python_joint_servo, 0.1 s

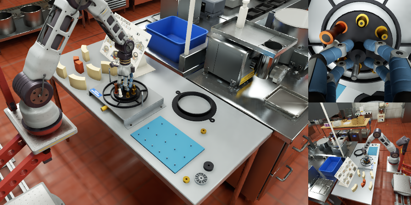R joints -1 32 117 -5 34 -25, 744 -4 95, -6 -5 -100, 86 50 -7, 16, tips 19 -17 146, 18 15 146, -18 15 146, -18 -15 146. Torso joints 432. Base. Camera 31 -988 1012, 52 55 -65, 74 -67 3
arm.servo_j([-0.017, 0.562, 2.045, -0.083, 0.593, -0.445])
arm.gripper.move(0.016)
arm.move_thumb(0.019, -0.017, 0.146)
arm.move_index(0.018, 0.015, 0.146)
arm.move_middle(-0.018, 0.015, 0.146)
arm.move_ring(-0.018, -0.015, 0.146)
torso.move(0.432)
base.move(0.000, 0.000, 0.000)

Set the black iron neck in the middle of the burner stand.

arm.gripper.move(0.024)
arm.move_thumb(0.018, -0.020, 0.147)
arm.move_index(0.018, 0.020, 0.146)
arm.move_middle(-0.018, 0.019, 0.146)
arm.move_ring(-0.018, -0.019, 0.146)
